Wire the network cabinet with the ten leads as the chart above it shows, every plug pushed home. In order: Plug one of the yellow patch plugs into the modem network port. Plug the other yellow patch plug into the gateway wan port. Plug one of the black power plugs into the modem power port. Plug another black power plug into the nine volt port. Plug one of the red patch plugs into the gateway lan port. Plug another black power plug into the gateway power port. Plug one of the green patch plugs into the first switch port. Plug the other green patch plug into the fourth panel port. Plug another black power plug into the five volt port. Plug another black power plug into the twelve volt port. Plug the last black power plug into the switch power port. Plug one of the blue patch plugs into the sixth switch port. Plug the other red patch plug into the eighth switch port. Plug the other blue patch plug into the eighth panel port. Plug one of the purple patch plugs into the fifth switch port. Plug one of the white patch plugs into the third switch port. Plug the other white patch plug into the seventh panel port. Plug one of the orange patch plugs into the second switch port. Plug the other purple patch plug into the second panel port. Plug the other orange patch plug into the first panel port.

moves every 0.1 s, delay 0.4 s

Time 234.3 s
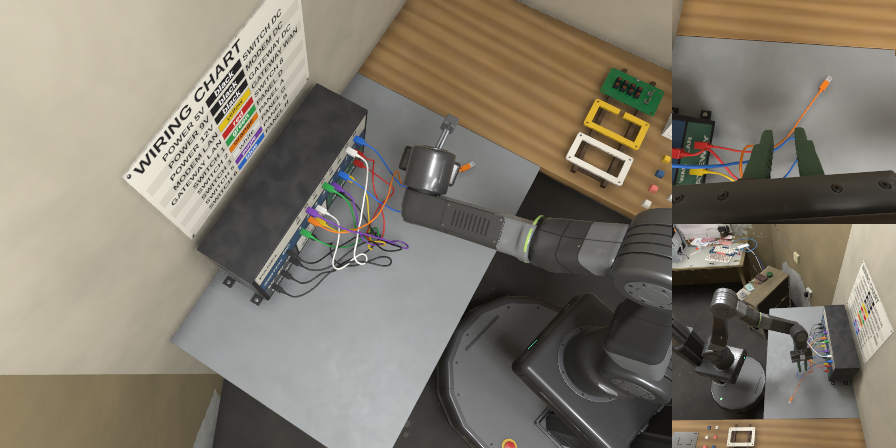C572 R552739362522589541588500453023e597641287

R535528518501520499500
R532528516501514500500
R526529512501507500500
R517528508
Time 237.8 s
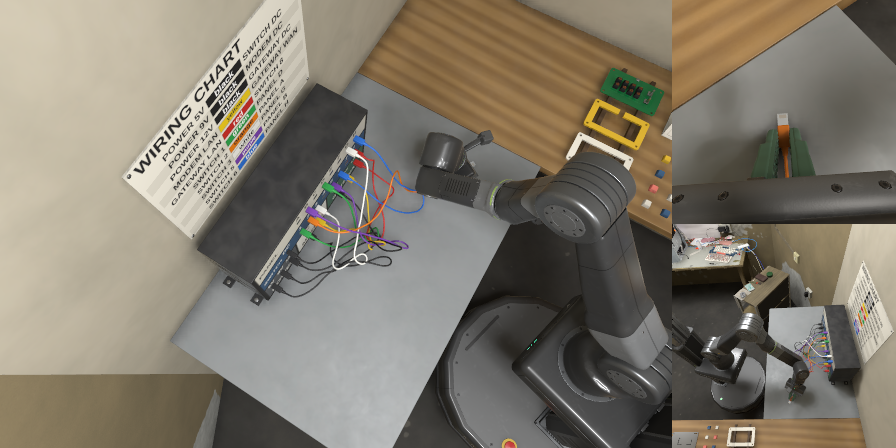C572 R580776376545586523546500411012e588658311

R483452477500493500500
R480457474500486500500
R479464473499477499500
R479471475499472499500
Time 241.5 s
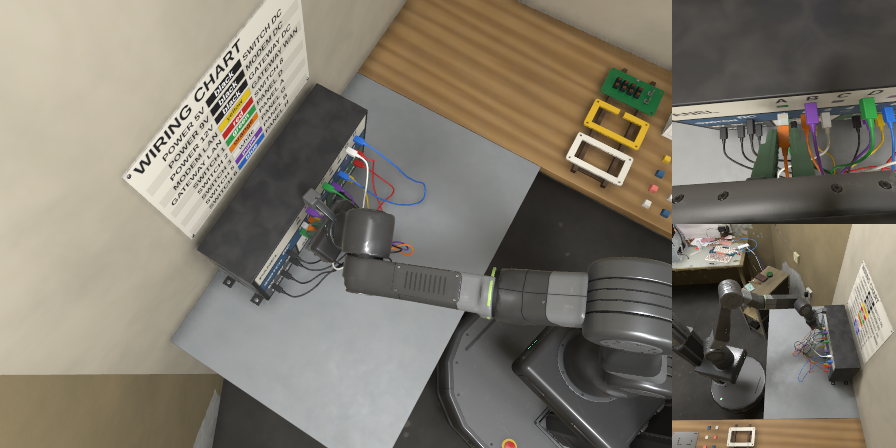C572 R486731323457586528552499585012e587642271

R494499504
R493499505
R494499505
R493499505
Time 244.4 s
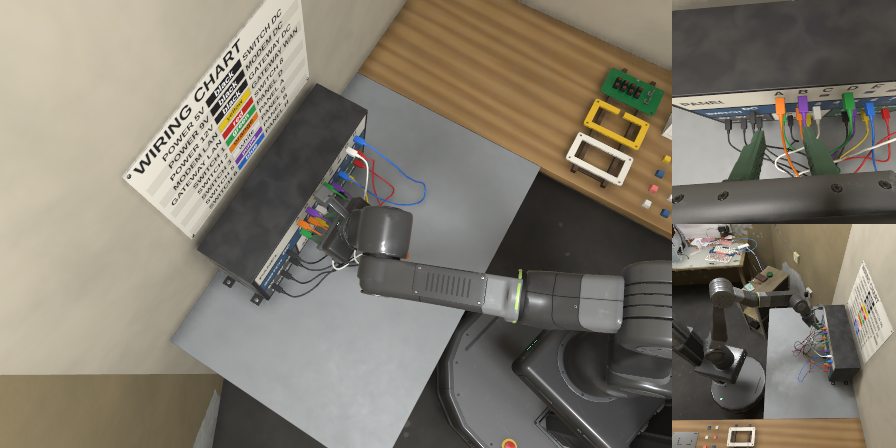C572 R496719318456585528552499585041e601635267

R524491491
R512496495499501499500
R504498498500501499503
R500500500500500500500
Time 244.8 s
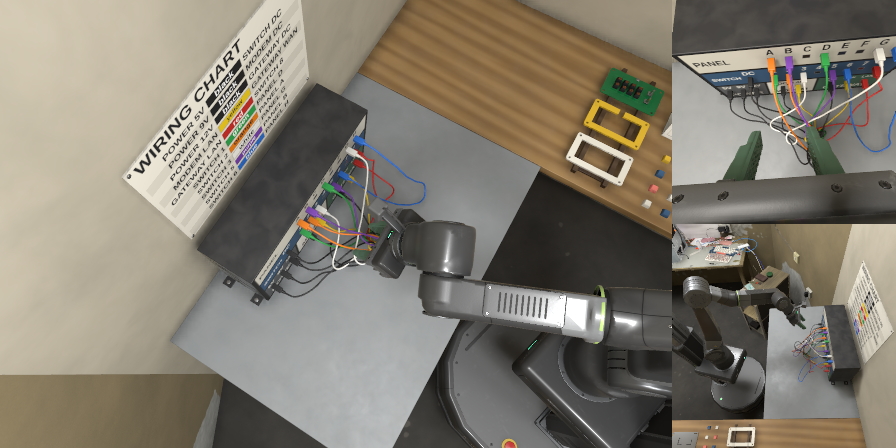C572 R516711309456585528553500585048e621628262

hold
hold
hold
hold
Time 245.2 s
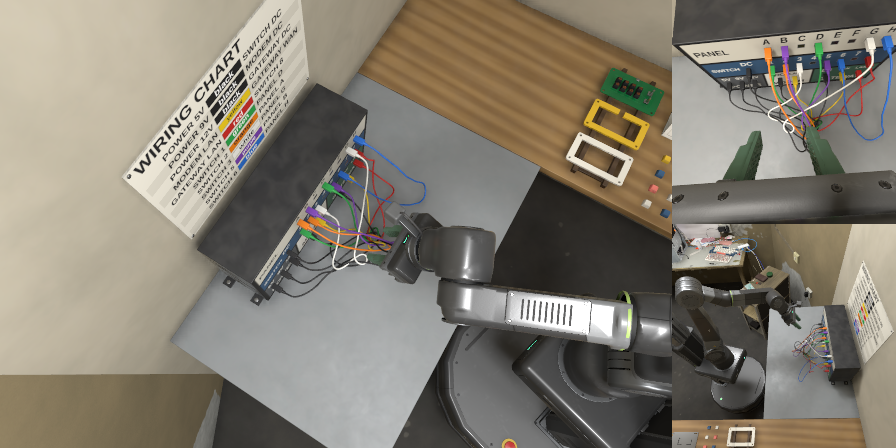C572 R518711309456586528553500585048e624628261

hold
hold
hold
hold
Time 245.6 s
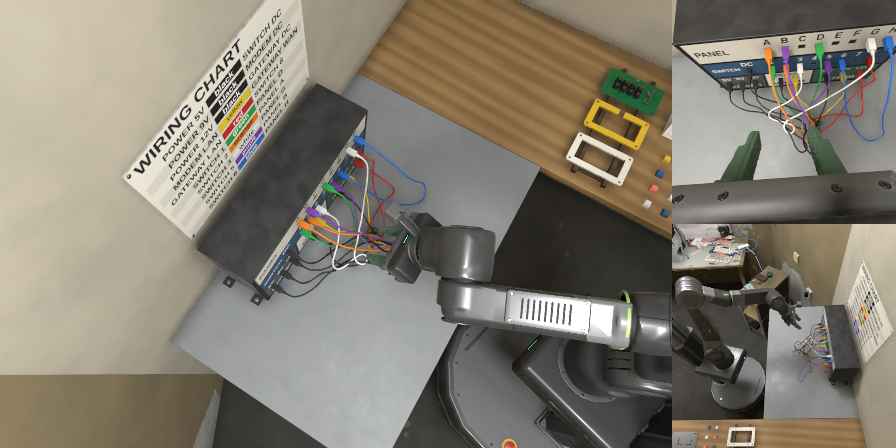C572 R518711309456586527553500585051e624628261

hold
hold
hold
hold
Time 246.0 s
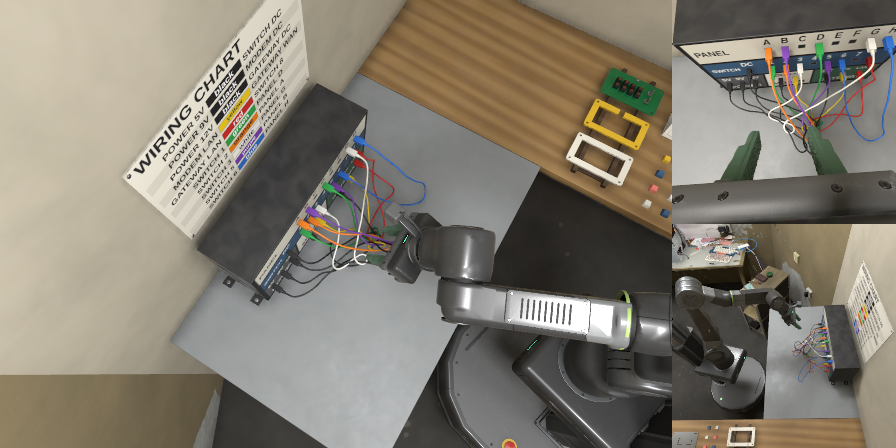C572 R518711309456586527553500585051e624628261

hold
hold
hold
hold
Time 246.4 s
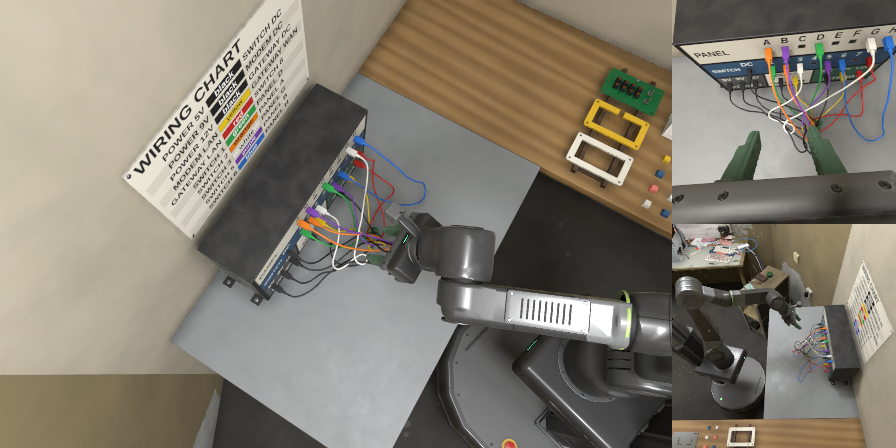C572 R518711309456586527553500585051e624628261

done
